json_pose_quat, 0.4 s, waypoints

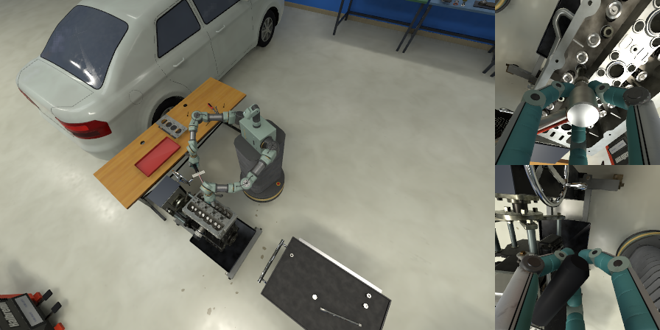R 596 -209 924, 24 3 -97, -96 15 -23, 6, tips 0 -14 148, 9 5 146, -8 -2 145. L 669 191 962, 14 6 -99, 17 98 8, 14, tips 0 24 145, 12 -5 146, -9 -3 145. Base. Camera 685 885 2515, -25 -43 -87, -78 62 -9
{"right": {"position": [0.596, -0.209, 0.924], "rotation": [0.100, -0.647, 0.753, -0.069], "gripper": 0.006, "thumb": [0.000, -0.014, 0.148], "index": [0.009, 0.005, 0.146], "middle": [-0.008, -0.002, 0.145]}, "left": {"position": [0.669, 0.191, 0.962], "rotation": [0.065, 0.085, 0.994, 0.033], "gripper": 0.014, "thumb": [0.000, 0.024, 0.145], "index": [0.012, -0.005, 0.146], "middle": [-0.009, -0.003, 0.145]}, "base": [0.000, 0.000, 0.000]}

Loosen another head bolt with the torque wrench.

{"right": {"position": [0.660, -0.217, 0.937], "rotation": [0.107, -0.700, 0.702, -0.073], "gripper": 0.003, "thumb": [0.000, -0.006, 0.145], "middle": [-0.009, -0.008, 0.143]}, "left": {"position": [0.671, 0.190, 0.963], "rotation": [0.069, 0.009, 0.997, 0.028], "gripper": 0.026, "thumb": [-0.001, -0.012, 0.123], "index": [-0.013, 0.017, 0.123], "middle": [0.021, 0.021, 0.112]}}
